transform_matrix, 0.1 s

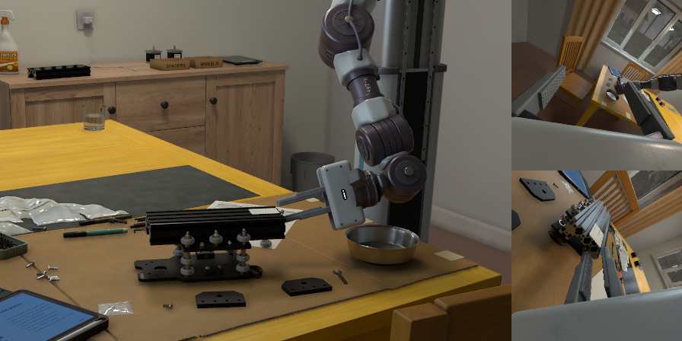R 377 -616 88, -24 -94 -23, -40 -11 91, 17. L 602 88 359, 29 -95 -7, -93 -30 23, 104. Camera 1569 -1295 521, -85 45 -26, 46 89 3
right matrix: 0.882 -0.404 -0.243 0.377 -0.312 -0.113 -0.943 -0.616 0.354 0.908 -0.226 0.088; gripper: 0.017
left matrix: 0.240 -0.926 0.292 0.602 0.001 -0.301 -0.954 0.088 0.971 0.230 -0.071 0.359; gripper: 0.104

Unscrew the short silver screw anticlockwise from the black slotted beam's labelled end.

right matrix: 0.563 -0.791 -0.239 0.377 -0.324 0.054 -0.944 -0.615 0.760 0.609 -0.226 0.087
left matrix: 0.239 -0.926 0.292 0.603 0.001 -0.301 -0.954 0.088 0.971 0.229 -0.071 0.359
